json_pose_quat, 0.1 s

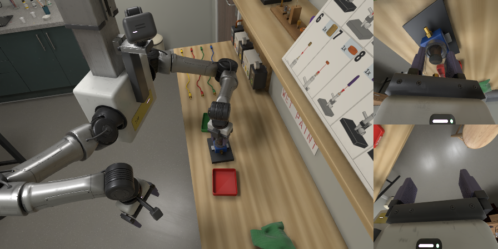R 288 -430 240, 13 9 -99, -19 -98 -11, 94. L 433 7 87, 0 0 -100, 96 -27 0, 44. Base. Camera 579 -699 978, -26 62 -74, 95 29 -9
{"right": {"position": [0.288, -0.430, 0.240], "rotation": [0.049, -0.992, 0.099, -0.061], "gripper": 0.094}, "left": {"position": [0.433, 0.007, 0.087], "rotation": [0.001, 0.796, 0.605, -0.001], "gripper": 0.044}, "base": [0.000, 0.000, 0.000]}

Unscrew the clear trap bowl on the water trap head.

{"right": {"position": [0.288, -0.429, 0.241]}, "left": {"position": [0.434, 0.007, 0.087], "rotation": [0.001, 0.792, 0.611, -0.001], "gripper": 0.034}}
